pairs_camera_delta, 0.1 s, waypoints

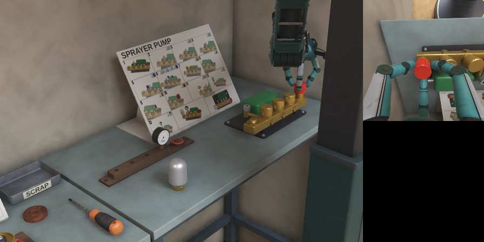R 396 -124 1624, 2 90 43, -97 13 -21, 38, tips 0 -29 152, 23 13 152, -24 14 152. Base. Camera 707, -3 -90 -44

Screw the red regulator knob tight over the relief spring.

position x=+1 y=+1 z=+0 rotation rx=-1.0 ry=-42.0 rz=-20.6 grip=-3 thumb thumb_x=+0 thumb_y=+1 thumb_z=+0 index index_x=-2 index_y=-1 index_z=+0 middle middle_x=+2 middle_y=-2 middle_z=+0 | base forward=+0 left=+0 turn_left=+0.0
